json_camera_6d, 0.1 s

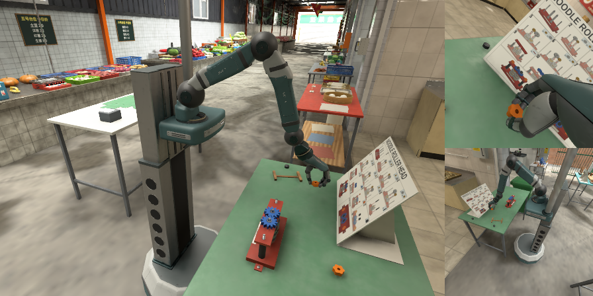R 395 148 1037, 0 90 44, 96 13 -26, 22, tips 16 30 123, 23 67 125, 6 67 124. Base. Camera 652, 1 -90 -44
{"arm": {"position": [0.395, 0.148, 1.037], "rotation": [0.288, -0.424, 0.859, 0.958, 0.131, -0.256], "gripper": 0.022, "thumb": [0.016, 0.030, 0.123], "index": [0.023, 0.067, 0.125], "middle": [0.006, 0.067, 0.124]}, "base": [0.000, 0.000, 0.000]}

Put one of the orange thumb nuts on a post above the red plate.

{"arm": {"position": [0.355, 0.148, 1.000], "rotation": [0.366, -0.407, 0.837, 0.931, 0.172, -0.323], "gripper": 0.007, "thumb": [0.018, 0.050, 0.117], "index": [0.022, 0.056, 0.122], "middle": [0.006, 0.058, 0.121]}, "base": [0.000, 0.000, 0.000]}
